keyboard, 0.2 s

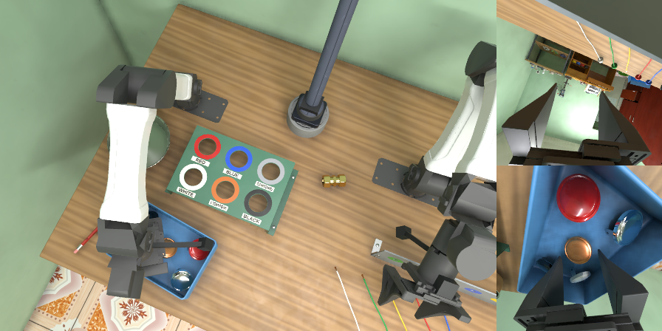R -187 917 95, -17 99 0, 18 4 -98, 63. L 290 815 -23, -36 50 -78, 93 18 -32, 75. Camera 950, 0 95 30, 100 0 0

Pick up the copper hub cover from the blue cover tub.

R> a1 f12 s1
